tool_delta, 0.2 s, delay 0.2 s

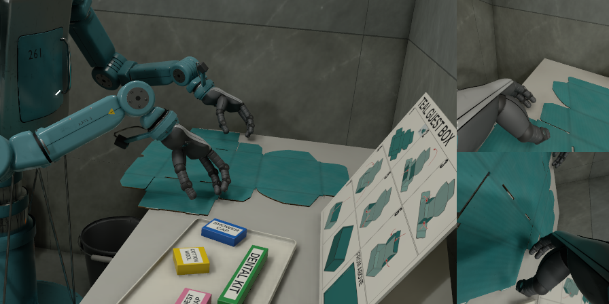R -13 423 943, 40 76 -52, 71 10 69, 58, tips 15 10 124, 23 83 126, 4 84 125. L 56 424 1351, 28 65 -70, -87 -14 -48, 59, tips 15 -10 125, 21 -84 125, 3 -83 126. Camera 456, 2 34 94, 100 -7 0

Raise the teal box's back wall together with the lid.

R544538439476494484506t500497500i498503500m500502500 L531456493476506481509t500505500i500496500m501496500
